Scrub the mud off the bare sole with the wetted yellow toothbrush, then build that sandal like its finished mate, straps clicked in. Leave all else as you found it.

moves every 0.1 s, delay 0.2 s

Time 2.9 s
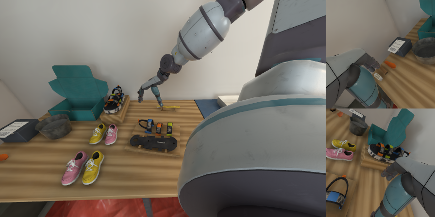C533 R481583396501600500407501537119t521486652i530630654m506630655e579454345 L358559296500600500593500463119t522514652i530370654m506370654e379540176 E431534

hold
R500498500 L500498500e500503501
R500494500e496491498 L500493500e501508505
R500487500e493482497 L501487500e503508508
R500481500e493477498 L501481500e504503508
R500478500e495475497 L500477500500500501500e505498508
R501474500e496473494 L500473500e505495510
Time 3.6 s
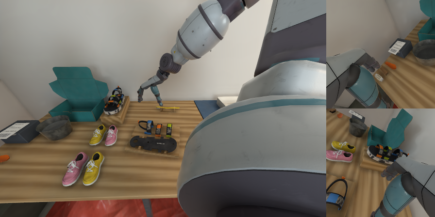C533 R481583396501600501407500537119t521486652i530630654m506630655e577454344 L357558297500600500593500463119t522514652i530370654m506370654e378545178 E431534

R500475500500500501500e497474494 L500474501e505492509
R500477500e497477497 L500478500e504490507
R500479500e497478498 L500479500e504489505
R500481500e497479499 L501481500e504489504
R500480500e497479499 L500480500e504488504
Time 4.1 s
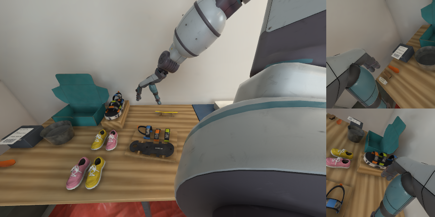C533 R478581397500600501407500537119t521486652i530630654m506630655e572451342 L355556298499600500593501463119t522514652i530370654m506370654e378553184 E431534

R500480500e498479500 L500480500e504487504
R500479500e498478500 L500478500e504486504
R500479500e498478499 L500479500e505486504
R500478500e497477498 L500478500e505486504
R500479500e497477499 L500479500e505486504
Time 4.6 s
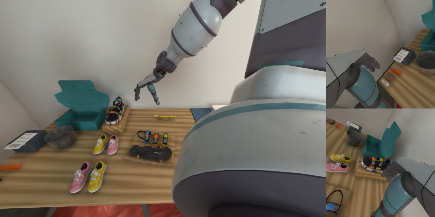C533 R475581398500600501407500537119t521486652i530630654m506630655e568451343 L352556299499600500593501463119t522514652i530370654m506370654e378558187 E431534

R500478500e497477499 L500478500e505485504
R500479501e498478500 L500480500e506486504
R500479500e497477500 L500480501e506486504
R500479500e496476500 L500479501e507487505
R500480500e496476500 L500480500e508488505
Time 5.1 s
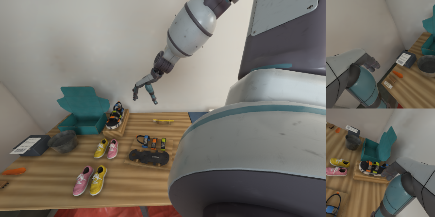C533 R472582400500600501407500537119t521486652i530630654m506630655e564451343 L349557300499600500593501463119t522514652i530370654m506370654e378562191 E431534

R500485500e495479504 L500486500e509491504
R500491500e495483506 L499493500e510496504
R500498500500500499500e494490504 L499500501e508505505
L500504501e504508505
hold
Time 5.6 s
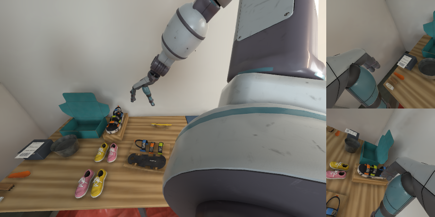C533 R468586402500600501407500537119t521486652i530630654m506630655e557452347 L344562302499600500593501463119t522514652i530370654m506370654e378569195 E431534

L500496500500500500500
hold
hold
B500500497
B499501489
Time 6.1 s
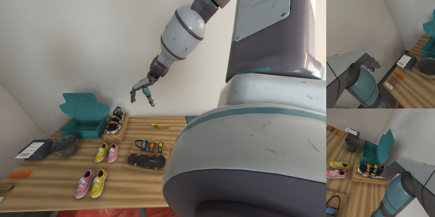C533 R468587401501600501407501537119t521486652i530630654m506630655e556451347 L344563302500600500593500463119t522514652i530370654m506370654e379571196 E431534

B499503478
B498504466
B498505457
B497505448
B497506440
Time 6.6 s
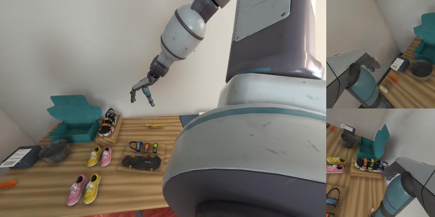C533 R468587401501600501407501537119t521486652i530630654m506630655e554451347 L344563302500600500593500463119t522514652i530370654m506370654e380571194 E431534

B496507433
B496508428
B496509424
B496509421
B496509419
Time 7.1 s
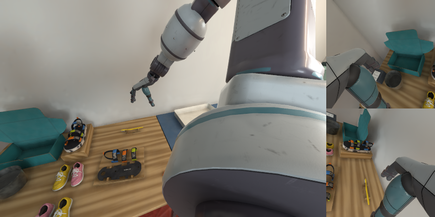C533 R468587401501600500407500537119t521486652i530630654m506630655e552451348 L344563302500600500593500463119t522514652i530370654m506370654e380571192 E431534

B496509419
B496509421
B496508424
B496508428
B496507434
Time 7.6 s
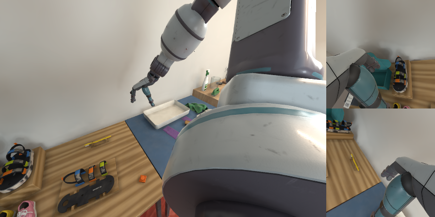C533 R468587401500600500407500537119t521486652i530630654m506630655e553452348 L344563302500600500593500463119t522514652i530370654m506370654e379571193 E431534

B497506441
R499500500 B497505449
B498505458
B498504468
B499502478
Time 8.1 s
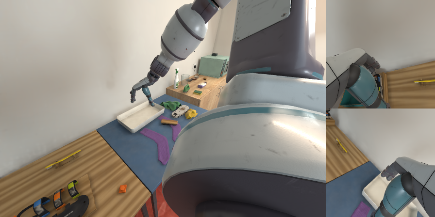C533 R468587401500600500407500537119t521486652i530630654m506630655e554452348 L344562302499600500593500463119t522514652i530370654m506370654e379571194 E431534

B499501489
hold
hold
hold
hold
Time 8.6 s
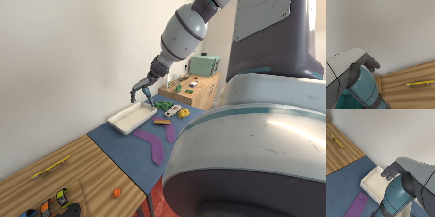C533 R468587401500600501407500537119t521486652i530630654m506630655e556452347 L344562302499600500593501463119t522514652i530370654m506370654e379571196 E431534

hold
hold
Li499500500m500502500
Li497500500m500524498
Li495500500m500553482
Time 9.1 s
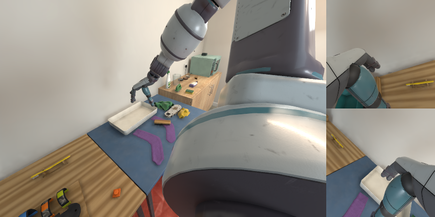C533 R468587401501600501407500537119t521486652i530630654m506630655e556451347 L344562302499600500593500463119t522514652i530370654m506370654e379571196 E431534

Li494500499m502565454
Li495500499m503546449
Li497498499m502519465
L500500500
Lm500502492
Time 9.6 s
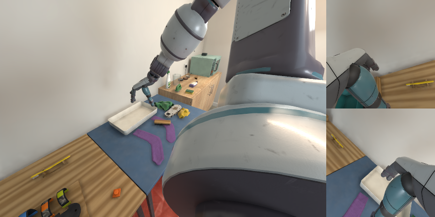C533 R468587401501600501407500537119t521486652i530630654m506630655e556451347 L344562302500600500593500463084t522514652i522375654m508443605e379571196 E431534

Li500501500m500501495
L493509505498502501500t500497501i500505501
L483522514496504502500t500493501i500508501
L479537519495505503500t500490501i500509501
L481547518495505503500t500490500i500509500
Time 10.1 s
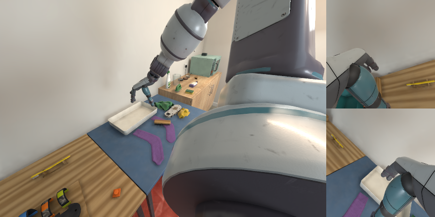C533 R468586401501600501407500537119t521486652i530630654m506630655e556451347 L342565303498600498592501462081t522512652i522375654m508446594e379571197 E431534

L485553514496505503500t499490500i499509500
L489555511497505503500t499490500i499510500e506521498
L491555510497504504500t500489500i500510499e506520497
L491556510497504504500t501491499i501511494e507521499
L492557511498504503500t501490493i502510488e508522501
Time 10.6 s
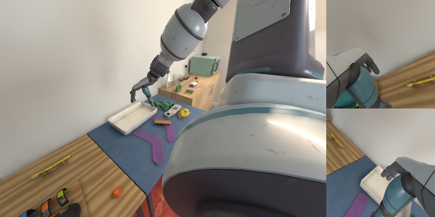C533 R468587401501600501407500537119t521486652i530630654m506630655e556451347 L333591311493599489589501453056t521495653i521391654m508446594e382579199 E431534

L491557510498504503500t502489485i502509484e508521502
L491556510497504503500t502490483i502508488e509519504
L491556510497504503500t502494487i502509493e509519506
L492556510497504503500t500494494i501509498e510518507
L492556510498504503500t500492498i501506500e510518508
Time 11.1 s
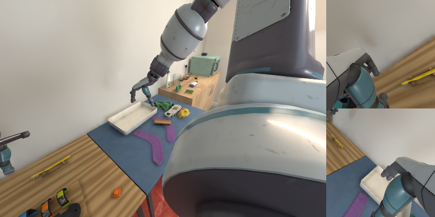C533 R468587401501600501407500537119t521486652i530630654m506630655e556451347 L328621316487598484585502447030t524478637i524409636m508446594e386589201 E431534

L492550510498503503500t500490499i501505500e510515509
L493545508498503503500t500493500i501505500e509513509
L495529506t500499500
L498513502500501501500t500500501i500502500
L500503500t500499500
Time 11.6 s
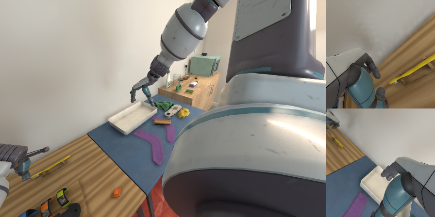C533 R468586401501600501407500537119t521486652i530630654m506630655e556451346 L324646320482596479581503442013t524466633i526419635m508446594e391596206 E431534

Lt500496500
Lt500497499i500504499m500500498
L497506503t500498500i500501500m500500499
L492516508t500497499i500503499m500500499
L491522510t500499500i500498500m500499501
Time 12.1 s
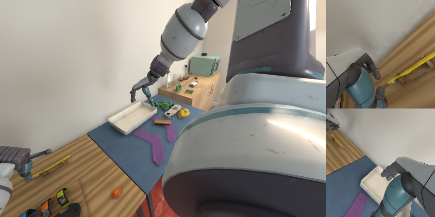C533 R468586401501600501407500537119t521486652i530630654m506630655e556451347 L323648321481596480581504442009t524464633i526422635m508446592e391598207 E431534

L492522507
L495520504
L498519501t500501500
L500513500
L500506500
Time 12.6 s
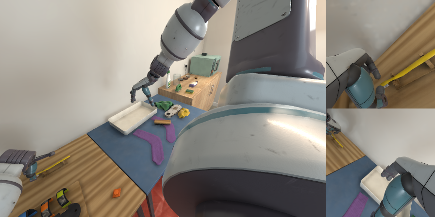C533 R468586401501600501407500537119t521486652i530630654m506630655e556451346 L320659324482596479581503442009t524463633i526420635m508445593e395599213 E431534

hold
hold
hold
E508502
E530506
E561513
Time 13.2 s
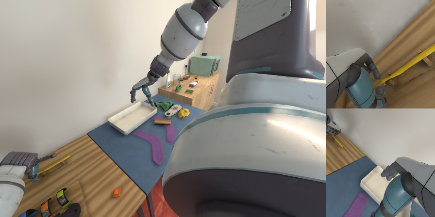C533 R468586401501600501407500537119t521486652i530630654m506630655e556451346 L320662325481596480581504442010t524463633i526420635m508445593e396601214 E432534

E594520
E622526
E642529
E651531
E649531
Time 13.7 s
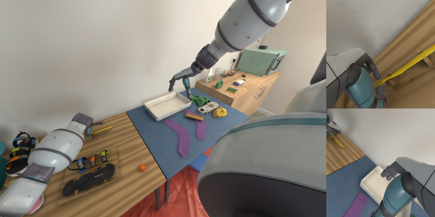C538 R540585400501600500430500571119t521486652i530630654m506630655e599449315 L373660390475596489551504414010t524463633i526420635m508445593e398599258 E455539

E635528
E611523
E578516
hold
hold
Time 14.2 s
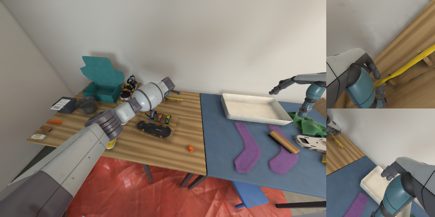C547 R643582332501600500495500600119t521486652i530630654m506630655e630447229 L511657435474596509481504402010t524463633i526420635m508445593e442596320 E497547

hold
hold
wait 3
Lt500497500i500502500
Lt500495500i500504500
Li500504500
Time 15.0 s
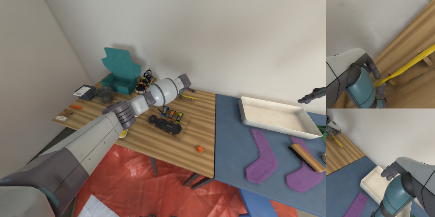C548 R653581317501600500505500600119t521486652i530630654m506630655e629446216 L532657433475596511471504404010t524463633i526420635m508445593e452596326 E503549

Lt500497500i500504500
Lt500498500i501505500
Lt500498500
Lt500497500i501505500
Lt500496500i500502500
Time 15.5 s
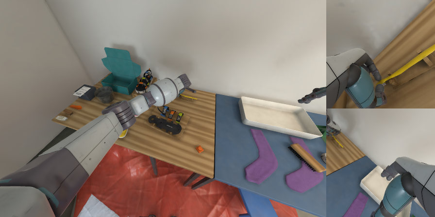C548 R653581317501600500505500600119t521486652i530630654m506630655e629446216 L532657433475596511471504404001t524458633i527427635m508445593e452596326 E503549

Lt500499499i500502499m500500499
Lt501495497i501505497m500501496
Lt501492495i501508495
Lm500500496
L500499500t501491496i502509495m500500496
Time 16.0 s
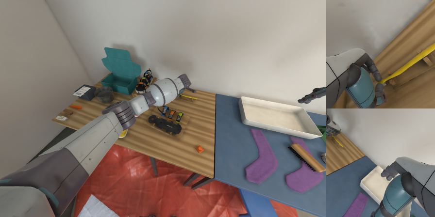C548 R653581317501600500505500600119t521486652i530630654m506630655e629446216 L532657433475596511471504404000t524456633i527429635m508446591e452596326 E503549

L500497500m500500496
L500493500m500500496
L500490500m500500496
L499488500e495493503
L499486500m500500496
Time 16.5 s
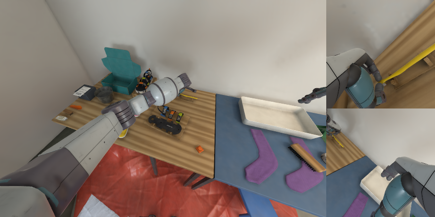C548 R653581317501600500505500600119t521486652i530630654m506630655e629446216 L532655433475596511471504404000t524455632i528429635m508446584e451595326 E503549

L495480500
L487472500499500499500
L477464500499500498500m500498498
L469460500499500497500
L463460500498499497500e461488503
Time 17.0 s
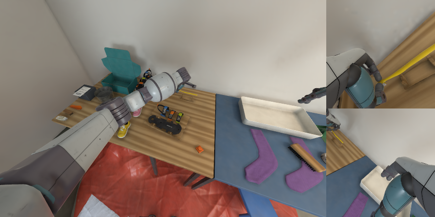C548 R653582317501600500505500600119t521486652i530630654m506630655e629446216 L529643433476596511471504404000t524455632i528429635m508446580e446592328 E503549

L461460500498499497500e461485502
L460461500498499497500
L458463499497499496500
L455468498497499496500
L452471498498499496500
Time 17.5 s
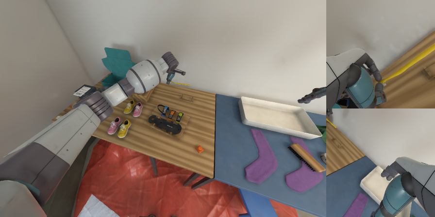C548 R653582317501600500505500600119t521486652i530630654m506630655e629447216 L509622433481598509472504404000t524455632i528429635m508444578e427586329 E503549

L449476497498499496500e459491491
L446482496497499496500e458492489
L445487496497498496500e459496486
L445493495497498495500e460500482
L445496494497499495500e460500479
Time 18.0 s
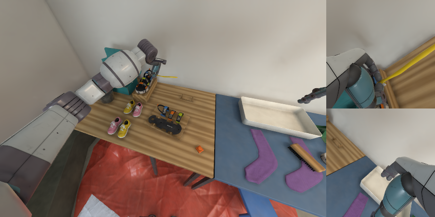C548 R653582317501600500505500600119t521486652i530630654m506630655e629446216 L483609431489599505474502403000t524455632i528429635m508444578e405582324 E503549

L444498494498499495500e462499478
L444500494498499495500e463500477
L444500494498498495500e465498477
L444501494497498495500
L444500494498499495500
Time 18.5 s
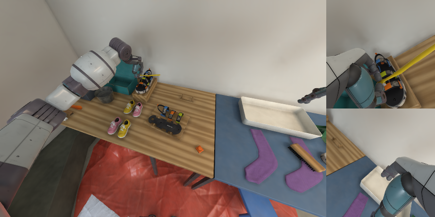C548 R653582317501600500505500600119t521486652i530630654m506630655e629446216 L453608428498600501476501403000t524455632i528429635m508444578e384582313 E503549

L444502495498499495500
L444504495498499496500
L444506496498498496500
L445509497498498495500t501492497i501510495e478496480
L445511498498499495500e481495482
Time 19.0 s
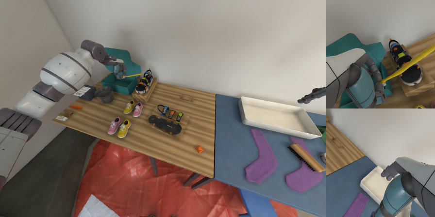C548 R653582317501600500505500600119t521486652i530630654m506630655e629447216 L424609425506600498478499402000t524455632i528429635m508444578e368581301 E503549

L445513498498499495500
L446515499498499496500
L447518500499498496500
L448520501499498496500
L449523502499499496500
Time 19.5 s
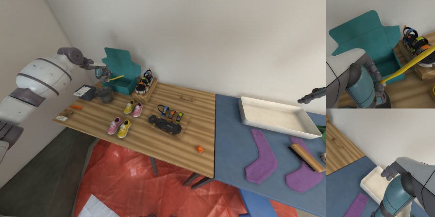C548 R653582317501600500505500600119t521486652i530630654m506630655e629447216 L395616424515599494480498402000t524456633i527429635m508444578e359580292 E503549

L452523503499499497500
L459521503499499497500
L471516502499499498500
L486508501
L496501500
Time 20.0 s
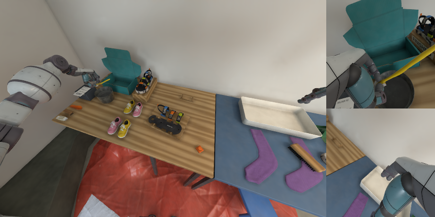C548 R653581317501600500505500600119t521486652i530630654m506630655e629446216 L370627424523597493482497402000t524456633i527429635m508444578e359581291 E503549

hold
hold
L510510498500501499500e499503497
L519520496500502498500
L519526495500502498500
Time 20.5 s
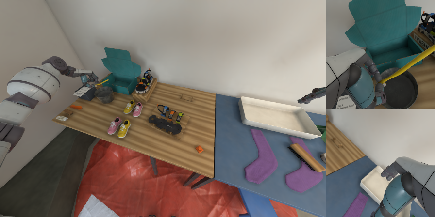C548 R653582317501600500505500600119t521486652i530630654m506630655e629446216 L368628425523597493482497402000t524456633i527429635m508444578e359582292 E503549

L513525497
L508526498
L504526500501500499500
L501526500
L499525500
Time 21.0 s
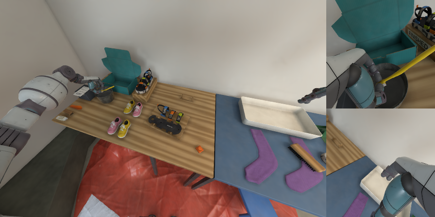C548 R653581317501600500505500600119t521486652i530630654m506630655e629446216 L376642423525597492480497402000t524456633i527429635m508444578e361587289 E503549

L500516500
L500508499
hold
L500501500
L500501500
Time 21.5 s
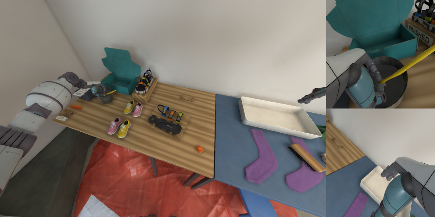C548 R653582317501600500505500600119t521486652i530630654m506630655e629446216 L376651423525596493480498402000t524456633i527429635m508444578e364591290 E503549

hold
hold
L498503502498500494500
L498506503497500490500
L499505502498500492500
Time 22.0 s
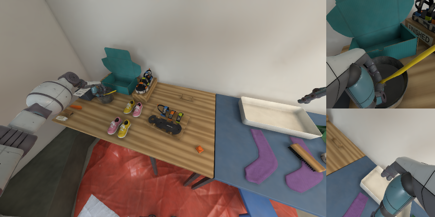C548 R653582317501600500505500600119t521486652i530630654m506630655e629446216 L376651423526596492480497402000t524456633i527429635m508444578e364591290 E503549

L500502501t501490496i502510495
hold
hold
hold
hold
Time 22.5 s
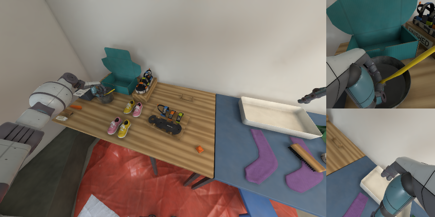C548 R653581317501600500505500600119t521486652i530630654m506630655e629446216 L376652424535593489480496402000t524455633i527429636m508444578e368592294 E503549

L500486500
L500471500
L500462498e486485495
L503464495
L504461492
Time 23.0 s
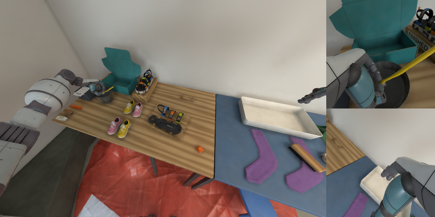C548 R653581317501600499505500600119t521486652i530630654m506630655e629446216 L376644423535593490480497402000t524455633i527429636m508444578e366590293 E503549

L507458489
L508453484
L511452481
L511452480
L510458481e484484487
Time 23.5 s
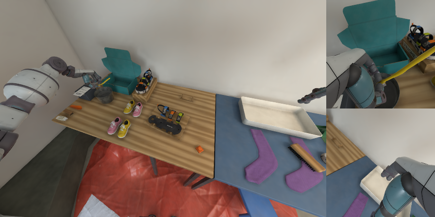C548 R653582317501600499505500600119t521486652i530630654m506630655e629446216 L379622417534594490480497402000t524455633i527429636m508444578e356583286 E503549

L506474488e490488493
hold
hold
hold
hold
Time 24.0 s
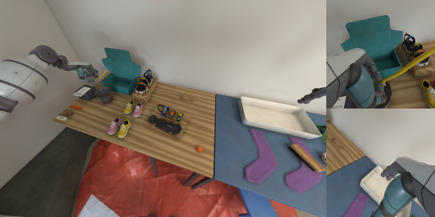C548 R653582318501600500505500600119t521486652i530630654m506630655e629447217 L383608411534593490480497402000t524455633i527429636m508444578e350577281 E503549

hold
hold
L500499500
L500499500
hold
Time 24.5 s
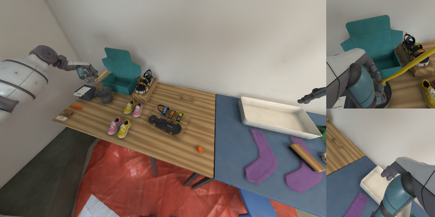C548 R653582318501600500505500600119t521486652i530630654m506630655e629447217 L383608411535593490480497402000t524455633i527429636m508444578e350577281 E503549

hold
hold
hold
B500498499
B500495498
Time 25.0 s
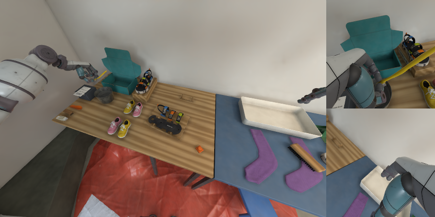C548 R653582317501600500505500600119t521486652i530630654m506630655e629447216 L383607411535593490480497402000t524455633i527429636m508444578e350577281 E503549

L501500500 B500492496
B500490495
B500488493
B500485492
B500483491
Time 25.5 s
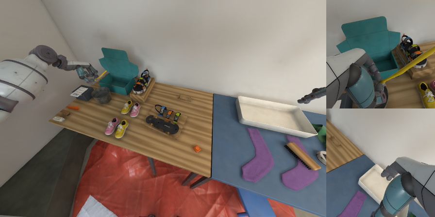C548 R653582317501600500505500600119t521486652i530630654m506630655e629446217 L383607411535593490480497402000t524455633i527429636m508444578e349577280 E503549

B500481490
B500479489
B500476488
B499474486
B499472485
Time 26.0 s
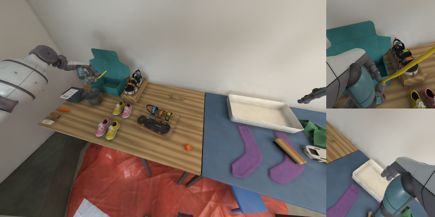C548 R653582317501600500505500600119t521486652i530630654m506630655e628446217 L383608411535593490480497402000t524455633i527429636m508444578e349577280 E503549

B499471484
B500469484
B500467483
B500466482
B499465481
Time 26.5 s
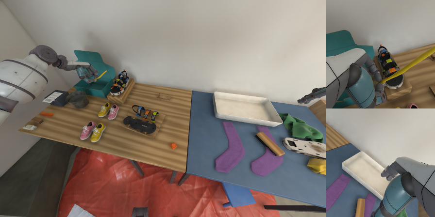C548 R653582318501600500505500600119t521486652i530630654m506630655e628447217 L383607411535593490480497402000t524455633i527429636m508444578e348577280 E503549

B499464481
B499462480
B499461480
B499461479
B500460479
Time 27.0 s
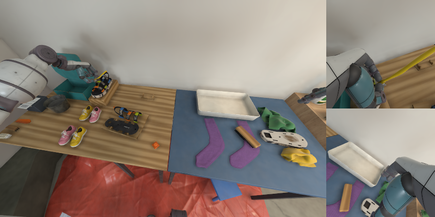C548 R653582317501600500505500600119t521486652i530630654m506630655e627447218 L383607411535593490480497402000t524455633i527429636m508444578e347577280 E503549

B500460479
B499459479
B499459478
B499459478
B499460479
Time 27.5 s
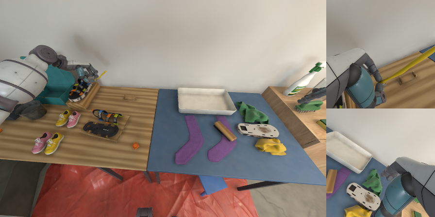C548 R653582317501600500505500600119t521486652i530630654m506630655e627447217 L383608411535593490480497402000t524455633i527429636m508444578e347577279 E503549

B499460479
B499460479
B499461479
B499462480
B500463480
